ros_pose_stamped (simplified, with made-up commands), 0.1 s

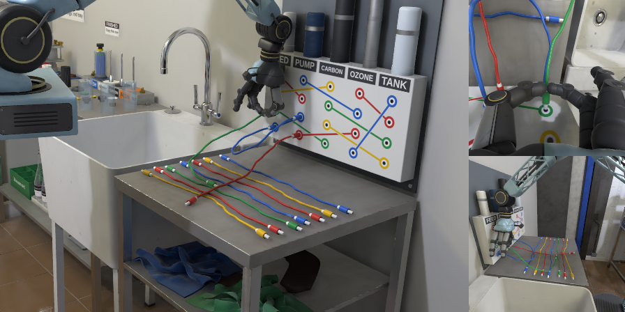R 818 325 991, 1 15 -99, -29 95 14, 0, tips 0 -12 159, 30 91 178, 0 10 161, -30 91 178. Base. Camera -33 -1335 1436, 40 87 -30, 91 -40 5
pose: {position: {x: 0.8181, y: 0.3250, z: 0.9907}, orientation: {x: -0.146, y: 0.987, z: 0.072, w: 0.013}}
gripper: {position: 0.0000}
thumb: {thumb_x: 0.0000, thumb_y: -0.0125, thumb_z: 0.1590}
index: {index_x: 0.0303, index_y: 0.0911, index_z: 0.1778}
middle: {middle_x: 0.0000, middle_y: 0.0099, middle_z: 0.1614}
ring: {ring_x: -0.0303, ring_y: 0.0906, ring_z: 0.1779}
base: {forward: 0.0000, left: 0.0000, turn_left: 0.000}

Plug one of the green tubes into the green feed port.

pose: {position: {x: 0.8255, y: 0.3281, z: 0.9867}, orientation: {x: -0.146, y: 0.987, z: 0.072, w: 0.013}}
thumb: {thumb_x: 0.0000, thumb_y: -0.0012, thumb_z: 0.1517}
index: {index_x: 0.0303, index_y: 0.0927, index_z: 0.1773}
middle: {middle_x: 0.0000, middle_y: -0.0090, middle_z: 0.1493}
ring: {ring_x: -0.0303, ring_y: 0.0938, ring_z: 0.1770}
